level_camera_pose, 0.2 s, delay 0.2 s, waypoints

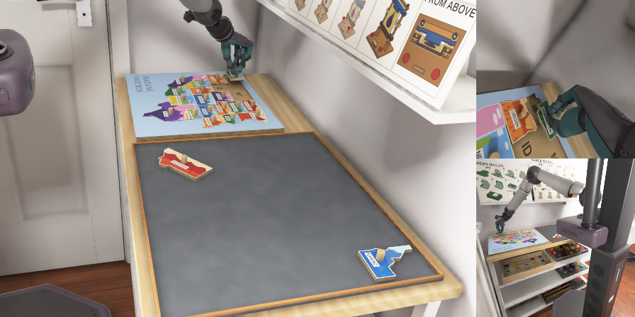R 21 451 1345, 12 99 8, 62 -14 77, 4, tips 15 36 124, 23 55 125, 6 56 125, -10 42 56, -22 42 51. Base. Camera 511, 3 49 87, 100 -6 0
R505613586512599508562486577004t500500500i500500500m500500500r500500500l500500500 B500500500

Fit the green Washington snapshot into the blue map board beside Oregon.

R503615594512599509556486582000t500508498i499496499m500496498r500499501
